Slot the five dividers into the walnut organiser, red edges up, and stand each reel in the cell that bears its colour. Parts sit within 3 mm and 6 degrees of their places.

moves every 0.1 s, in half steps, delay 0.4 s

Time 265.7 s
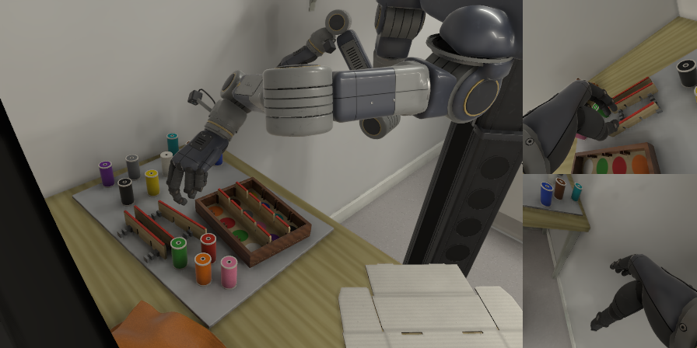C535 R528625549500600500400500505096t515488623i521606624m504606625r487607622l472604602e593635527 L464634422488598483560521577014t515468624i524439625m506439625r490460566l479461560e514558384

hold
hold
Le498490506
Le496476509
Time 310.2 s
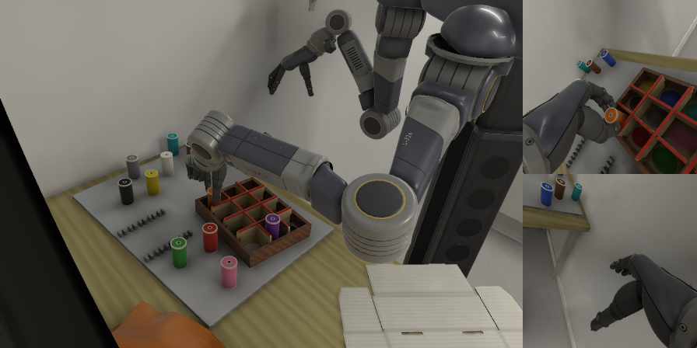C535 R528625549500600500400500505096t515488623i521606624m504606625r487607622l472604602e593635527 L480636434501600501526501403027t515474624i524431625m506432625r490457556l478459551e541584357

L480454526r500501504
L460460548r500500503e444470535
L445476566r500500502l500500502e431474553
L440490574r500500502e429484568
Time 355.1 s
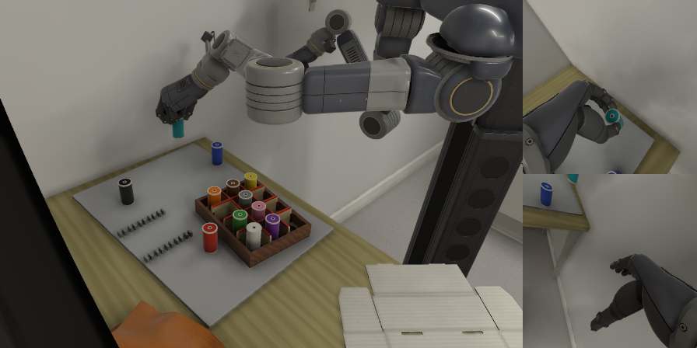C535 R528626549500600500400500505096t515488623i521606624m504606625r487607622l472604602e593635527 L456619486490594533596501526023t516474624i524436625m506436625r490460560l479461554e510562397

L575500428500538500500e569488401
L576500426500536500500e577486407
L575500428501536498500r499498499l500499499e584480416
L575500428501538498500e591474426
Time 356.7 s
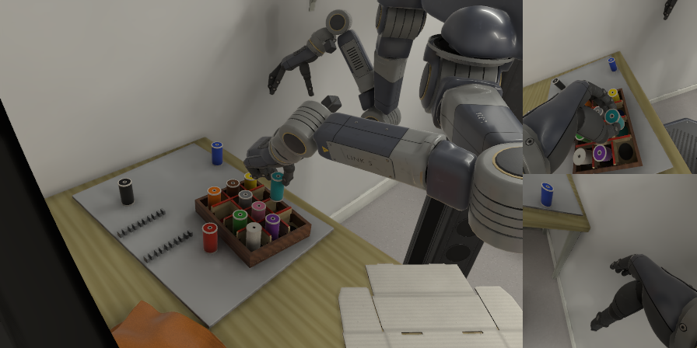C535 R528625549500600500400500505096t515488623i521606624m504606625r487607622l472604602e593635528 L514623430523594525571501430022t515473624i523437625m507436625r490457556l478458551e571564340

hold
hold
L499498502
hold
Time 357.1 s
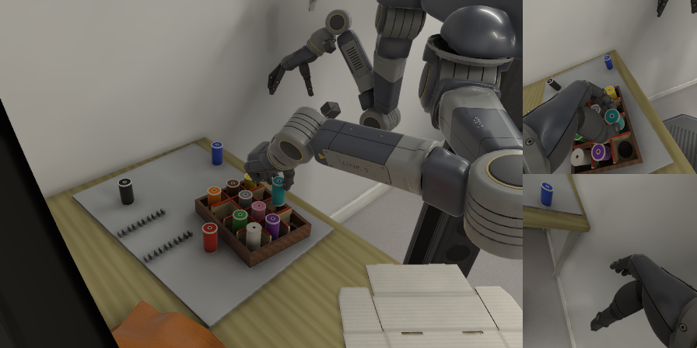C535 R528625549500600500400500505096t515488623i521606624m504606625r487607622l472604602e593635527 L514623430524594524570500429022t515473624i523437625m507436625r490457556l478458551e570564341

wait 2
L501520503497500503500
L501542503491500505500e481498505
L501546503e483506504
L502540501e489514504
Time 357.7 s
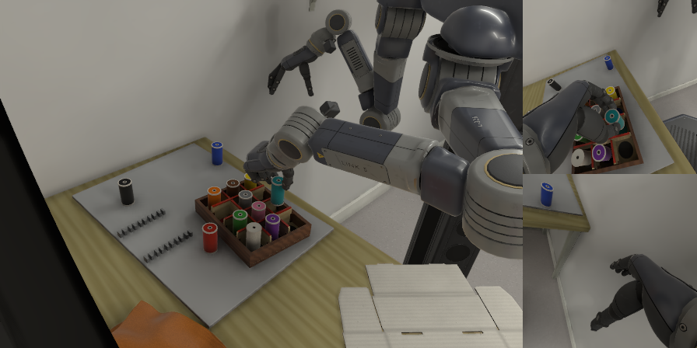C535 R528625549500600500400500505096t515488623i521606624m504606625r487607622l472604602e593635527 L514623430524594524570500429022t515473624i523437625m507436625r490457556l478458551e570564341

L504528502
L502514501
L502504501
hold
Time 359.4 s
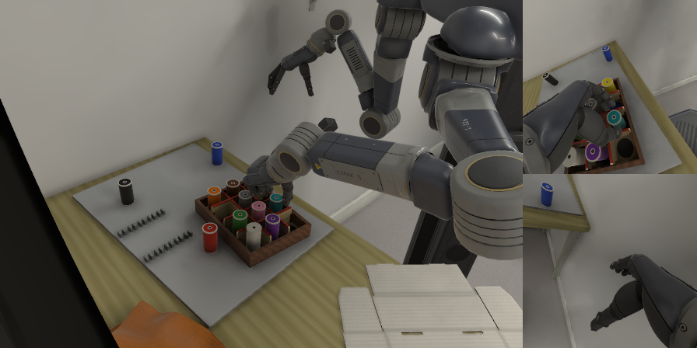C535 R528625549500600500400500505096t515488623i521606624m504606625r487607622l472604602e593635528 L512629429520596519574497432040t515481624i524426625m507426625r490460560l479461554e567562341

L416498442484468511500r500500502e475474509
L418500443484468511500r500500502l500500502e472482510
L432508451484472511500r500500502e469494511
L449520463487476510500r500500502e473508508
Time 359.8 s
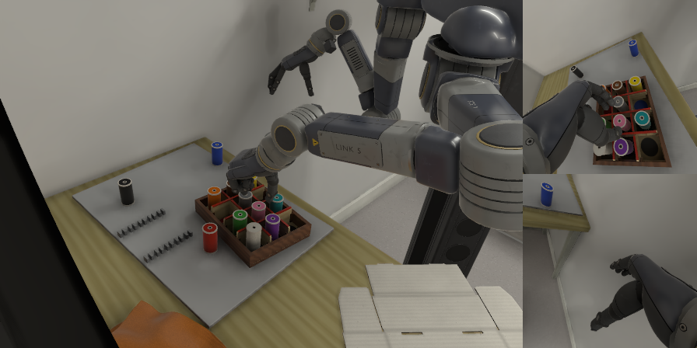C535 R528625549500600500400500505096t515488623i521606624m504606625r487607622l472604602e593635528 L498625419511599512586497448040t515481624i524426625m507426625r490459563l478460557e564553342

L470524478491482507500l501501501
L490522493494488504500
L501512498497494503500
hold
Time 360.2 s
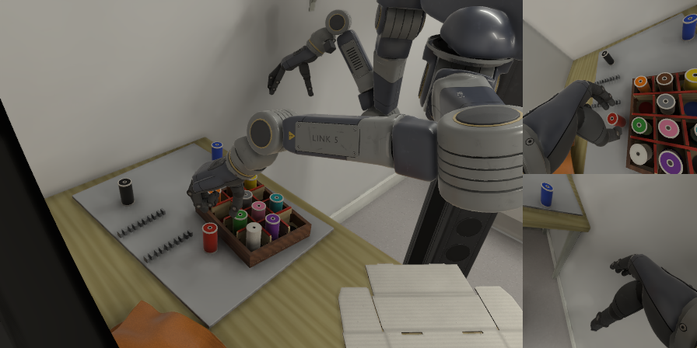C535 R528625549500600500400500505096t515488623i521606624m504606625r487607622l472604602e593635528 L482628408502600503595499468040t515481624i524426625m507426625r490459565l478460559e558552344

hold
hold
hold
hold
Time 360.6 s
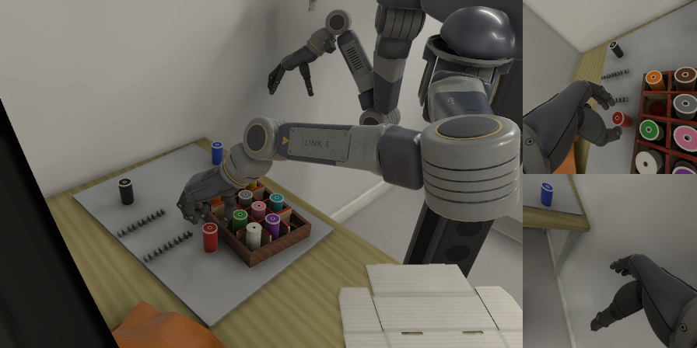C535 R528625549500600500400500505096t515488623i521606624m504606625r487607622l472604602e593635528 L481631407500600500597500474040t515481624i524426625m507426625r490460566l479461560e557555344

hold
L503498503
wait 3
L502512501t500496500i500504500m500505500
L500524500
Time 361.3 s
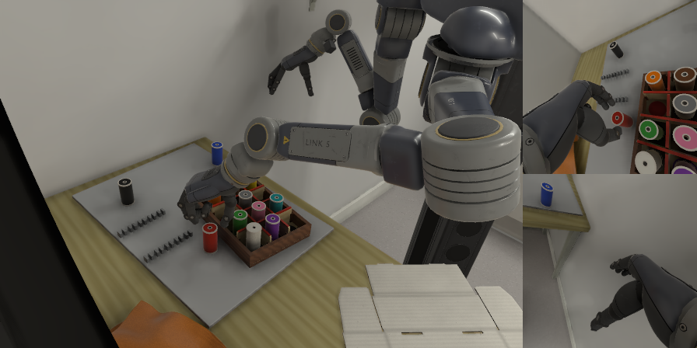C535 R528625549500600500400500505096t515488623i521606624m504606625r487607622l472604602e593635528 L481631407500600500596500474040t515481624i524426625m507426625r490460566l479461560e557555344

L500526500t500496500i500504500m500505500
L502524501t500497500i500504500m500505500
L502514501t500497500i500504500m500505500
L502504501t500497500i500504500m500505500
L503500499t500497500i500504500m500505500
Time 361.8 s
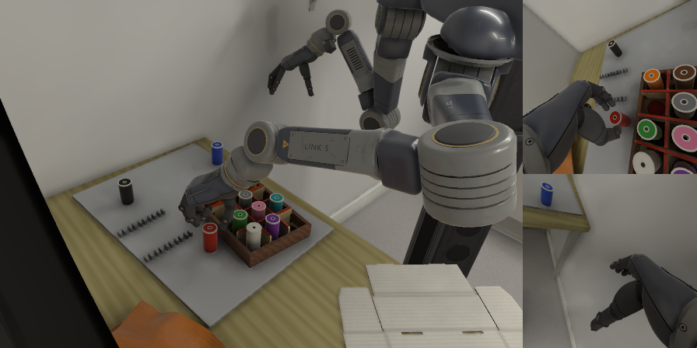C535 R528625549500600500400500505096t515488623i521606624m504606625r487607622l472604602e593635528 L481635407500600500596500473032t515477624i524430625m507430625r490460566l479461560e556558344

Lt500501500i500504500m499500500
L502496501i500504500
L502492501i500505500
L502474501500496500500t500495499i500501499m500503499e497480503
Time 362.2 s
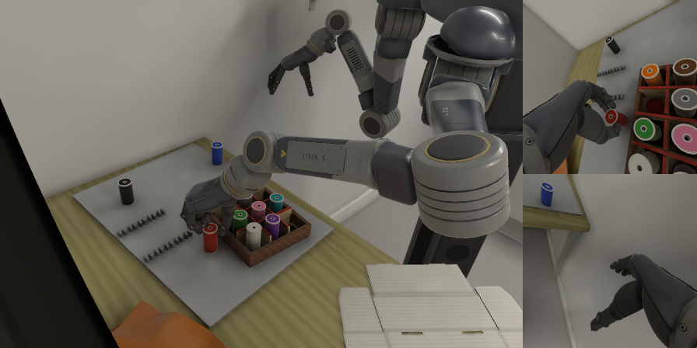C535 R528625549500600500400500505096t515488623i521606624m504606625r487607622l472604602e593635528 L481637407500600500596500474026t515476624i524434625m507434626r490460566l479461560e556560344

L504454502500492500500t501488498i499503499m500506498r500500498l500500498e499464502
L507432509500488500500i499502499m500507498r500500497
L510420522500484500500t501490498i499504499m500506498l501500497
L518436545500482500500t499503502i501500501m500500502r500500502l500500501
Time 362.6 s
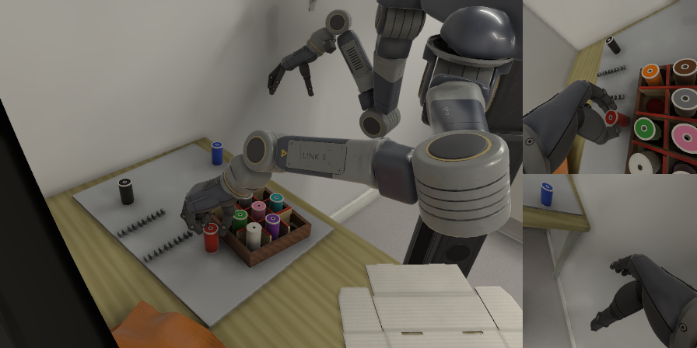C535 R528625549500600500400500505096t515488623i521606624m504606625r487607622l472604602e593635528 L481636407500600500597500474026t515477624i524438625m506434626r490460566l479461560e556558344

L516470539500488500500t499502502i501501501m500502502e471486516
L508492517t499501502i501501501
L504500502500498500500t500496500i500504500m500505500
L503500499t500495500i500505500m500505500
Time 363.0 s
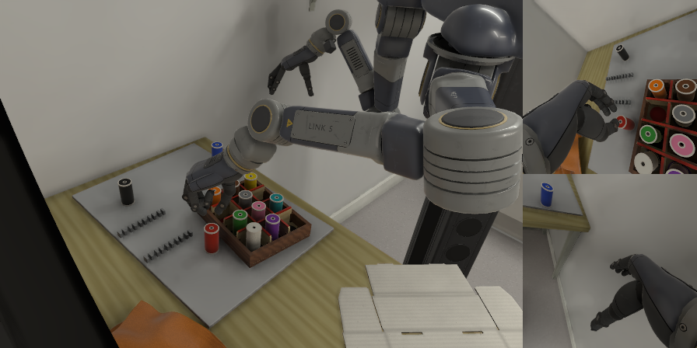C535 R528625549500600500400500505096t515488623i521606624m504606625r487607622l472604602e593635526 L483620412500600500599500486009t516465622i523441624m506441624r490460563l479461558e554550346

Lt500495500i500505500m500505500
Lt500496500i500505500m500505500
Lt500503500i500496500m500493500
L502506496500498500500t500513500i500482501m500483500
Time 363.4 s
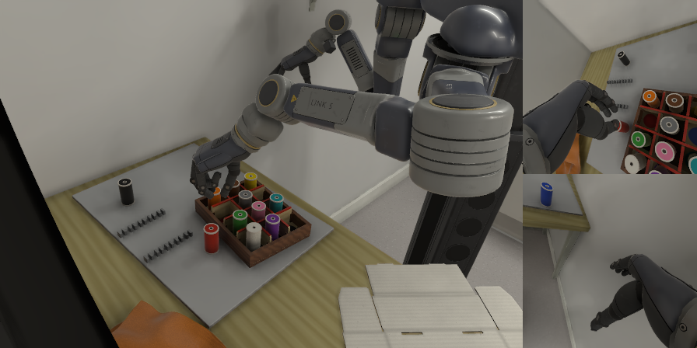C535 R528625549500600500400500505096t515488623i521606624m504606625r487607622l472604602e593635527 L484619414500600500599500489007t515466624i524443625m506444626r490460566l479461559e553550347

L499514491500496500500t500518500i500479500m500478500
L496526483500492500500
L492536477500490500500
L493538475500490500500
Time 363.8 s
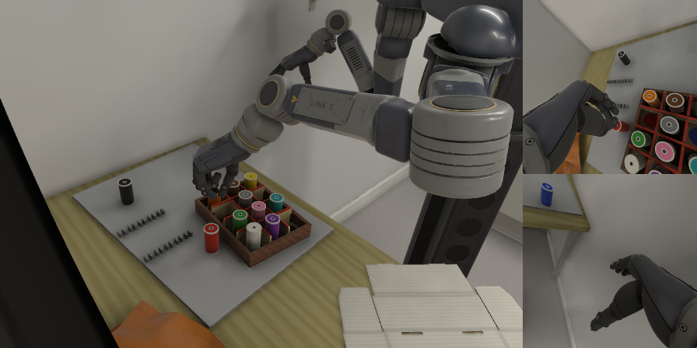C535 R528625549500600500400500505096t515488623i521606624m504606625r487607622l472604602e593635527 L484619414500600500599500489004t515464624i524445625m506445626r490460566l479461559e553550346

L494534478499490502500
L496524483499492502500e500516500
L499514491e497506503
L502504496e500500500
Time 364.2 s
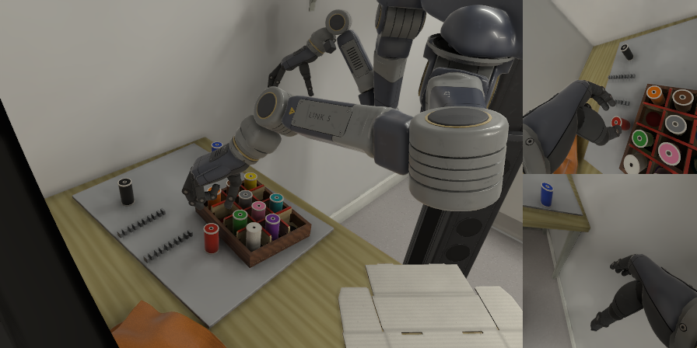C535 R528625549500600500400500505096t515488623i521606624m504606625r487607622l472604602e593635527 L482626410500600500600500495039t515480624i524426625m506426626r490460566l479461559e553556346

hold
L502500501
hold
L502500501t500495500i500504500m500505500
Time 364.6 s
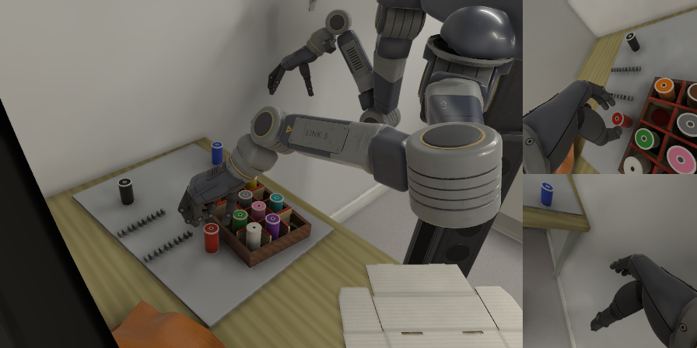C535 R528625549500600500400500505096t515488623i521606624m504606625r487607622l472604602e593635527 L481631407500600500600500499040t515480624i524426625m506425626r490460566l479461559e554558345

L502510501500498500500i500505500m500506500
L504522500t500495500i500505500
L504526500t500496500i500505500m500506500
L502522501t500496500i500505500m500506500
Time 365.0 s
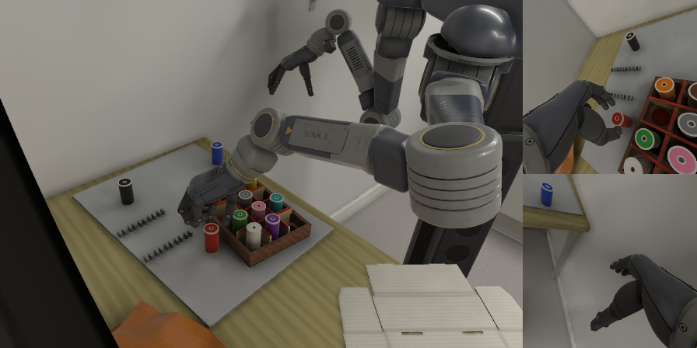C535 R528625549500600500400500505096t515488623i521606624m504606625r487607622l472604602e593635527 L481631407500600500600500499036t515478624i524428625m506428626r490460566l479461559e554558345

L502514501t500496500i500505500m500506500
L502506501t500501500i500506500m500501499
Lt500495499i499502499m500503498
Lt501486496i499505498m500507497r500500498l500500498
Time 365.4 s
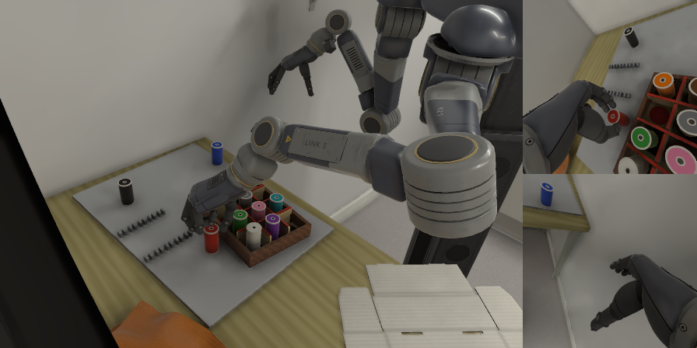C535 R528625549500600500400500505096t515488623i521606624m504606625r487607622l472604602e593635527 L481636407500600500600500500026t515474624i524433626m506434626r490460566l479461559e553562345

L502496501t502478494i498508497m500509497r500500497l501500497
L502490501t501483496i499507498m500508498
L502474501r500500497l501499497
L502454501t501485496m500508497r500500497e499462502
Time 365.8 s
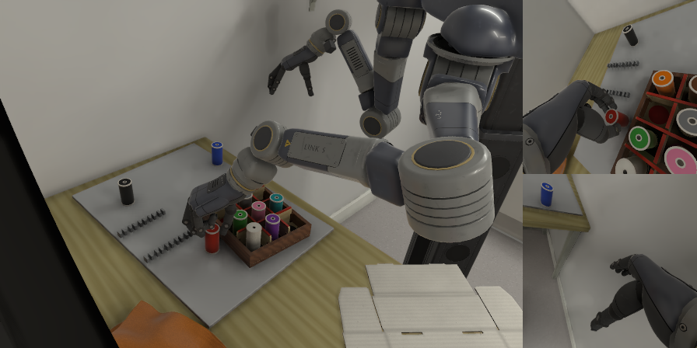C535 R528625549500600500400500505096t515488623i521606624m504606625r487607622l472604602e593635527 L481637407500600500600500500024t515474624i524435625m506435625r490460566l478461559e553563345

L505430509l500500498e498446504
L509418524r500500497l500500498e495442507
L518434549e476458516
L526460570t501483495i499508498m500509497r500499497l500499498e454482526
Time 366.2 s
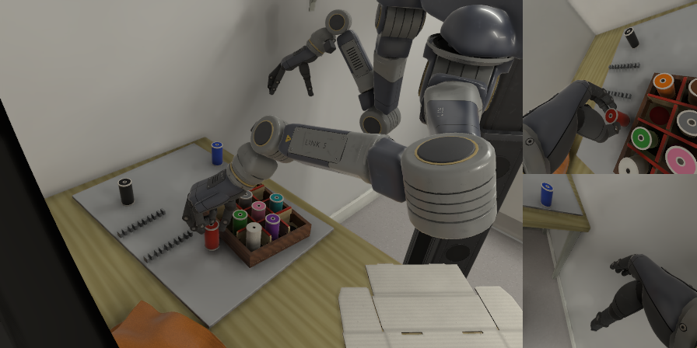C535 R528625549500600500400500505096t515488623i521606624m504606625r487607622l472604602e593635527 L481630407500600500600500500022t515473624i524435625m506435626r490460561l479460555e554559345

L527494573t501482495i499509498l500499498e447504527
Re500500504 L523520562t501480494i498510497m500510496r500499498e446518529
L515528537t501479493m499511495
L507524514r499499499l500499499
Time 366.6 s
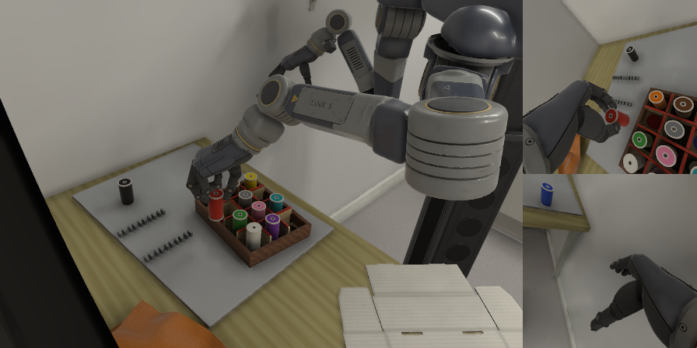C535 R528625549500600500400500505096t515488623i521606624m504606625r487607622l472604602e593635527 L485618416500600500600500500022t516473624i524435625m506435625r490460559l479460553e549550348

L504514502
Lt502479493i499510497r499499499
hold
hold
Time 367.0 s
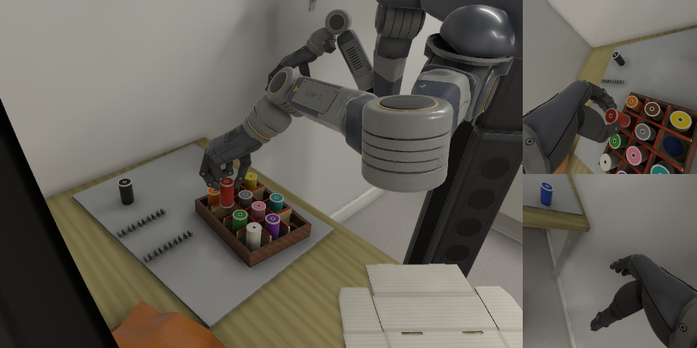C535 R528625549500600500400500505096t515488623i521606624m504606625r487607622l472604602e593635527 L488624425500600500600500500022t515472624i523436625m506436625r490458557l478459551e541554352

L502522501
L501544498
L501546498497500501500e489530504
L501540498e491522505
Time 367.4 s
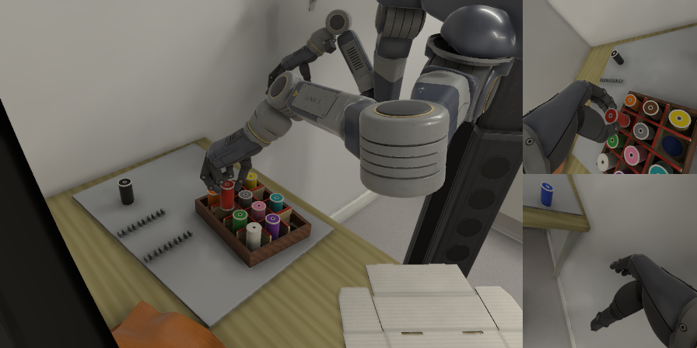C535 R528625549500600500400500505096t515488623i521606624m504606625r487607622l472604602e593635527 L488624425500600500600500500022t516472624i524436625m506436625r490458556l478458551e541554352

L502528501e495514502
L504514502e497508501
L502504501e501506498
Le501504498
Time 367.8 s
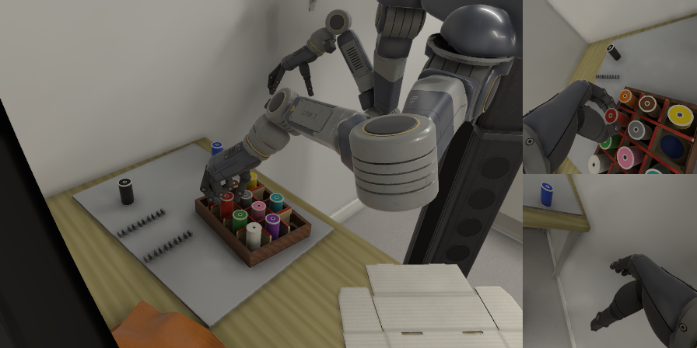C535 R528625549500600500400500505096t515488623i521606624m504606625r487607622l472604602e593635527 L488633425500600499600500500022t516472624i524436625m506436625r490458556l478458551e540561353

hold
hold
L502500501t501483495i499508497m500508497
L502502501t500494499i500503499m500503499
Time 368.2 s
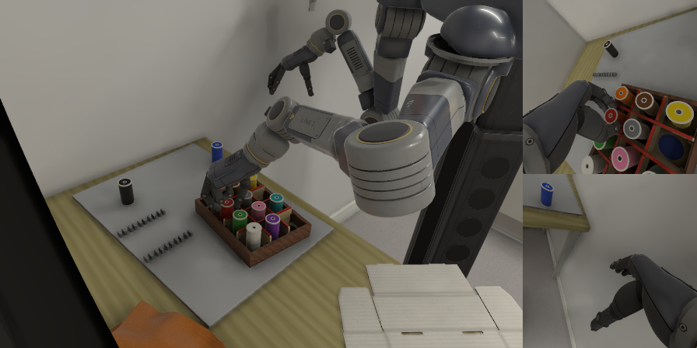C535 R528625549500600500400500505096t515488623i521606624m504606625r487607622l472604602e593635527 L488635425499600499600501500022t516472624i524436625m506436625r490458556l478458551e540562353

Lt500501500i500499500m500499500
Lt500502500i500498500m500498500
L502498501t500503500i500496500m500497500
L502492501t500504500i500496500m500496500
L502476501500502500500t500507500i500492500m500492500r500500503l501502502
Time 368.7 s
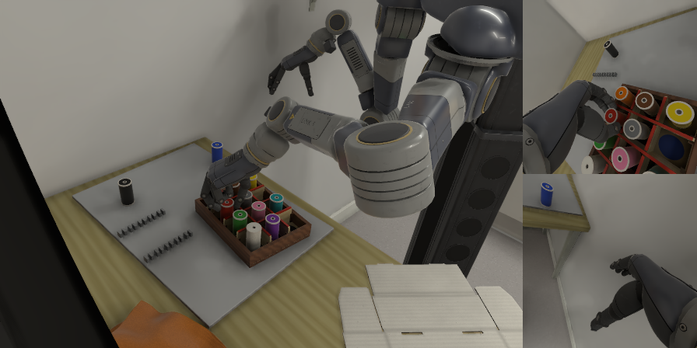C535 R528625549500600500400500505096t515488623i521606624m504606625r487607622l472604602e593635527 L488635425499600499600501500024t515474624i524435625m506434625r490458556l478458551e539562353

L495460502500506500500t500505500r500501504l500501503
L470456509500516500500i499496500r500502507l501502506e496460505
L442460519500526500500m501499500l500501504e486462512
Re500500500 L420476524502528501500r500501505e473476523
L409492528502526501500r500500502l500500502
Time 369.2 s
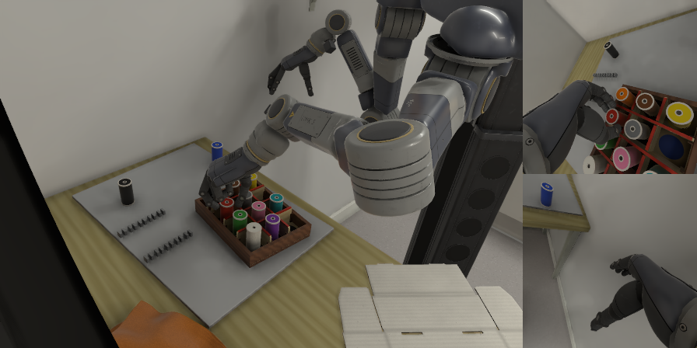C535 R528625549500600500400500505096t515488623i521606624m504606625r487607622l472604602e593635527 L487632425500600499600500499036t515479624i524428625m506428625r490458558l478459552e540559353

L408498528500526500500r500500502
L408500528500526500500
L408500528502526501500l501500501e453512547
L409500528502526501500r500500501l501500501
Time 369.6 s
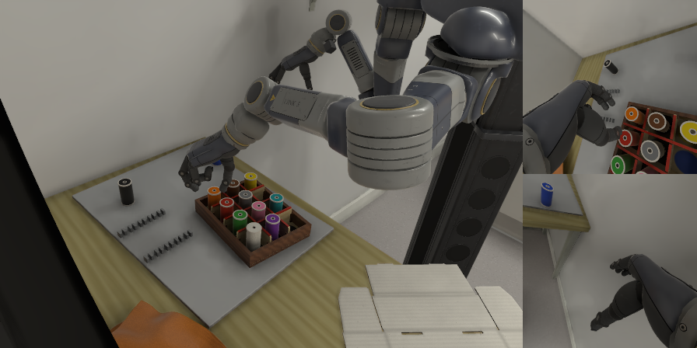C535 R528625549500600500400500505096t515488623i521606624m504606625r487607622l472604602e593635527 L473625429500600500598500481040t515481624i523426625m506426625r490460564l478461557e534554358

L408498528499526502500
L409502528499526502500
L422512525500526500500
L439522520500524500500
